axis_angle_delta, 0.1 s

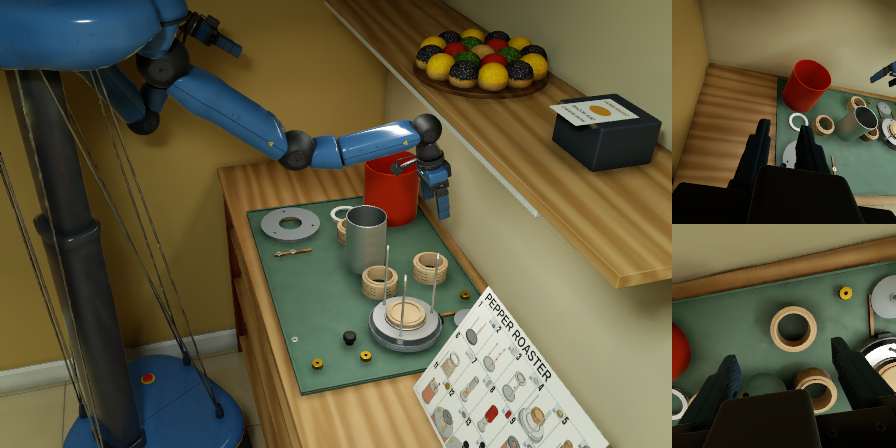R 576 -627 228, 17 -11 -98, -52 -85 1, 91. L 502 53 493, 61 -58 -55, -62 -78 13, 28. Base. Camera -718 -1450 1156, 62 56 -55, 68 -74 1

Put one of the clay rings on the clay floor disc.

right position: -0.1 0.1 -0.3
left position: 0.0 0.0 -0.2
base: 0.0 0.0 0.0
